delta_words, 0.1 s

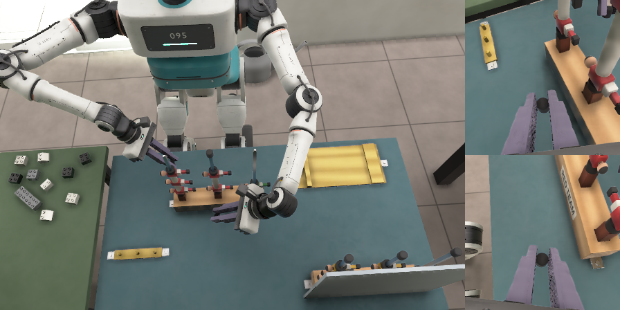R -244 1053 546, 56 82 -13, -23 0 -97, 17. L -93 1048 359, -69 71 13, 18 0 98, 17. Base. Camera 1835, -4 88 47, 100 4 0

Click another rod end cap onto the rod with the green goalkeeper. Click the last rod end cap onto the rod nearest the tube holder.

R right 3 up 48 near 10 cw 2 close 17 L right 13 up 51 near 6 ccw 2 close 17 B500500500
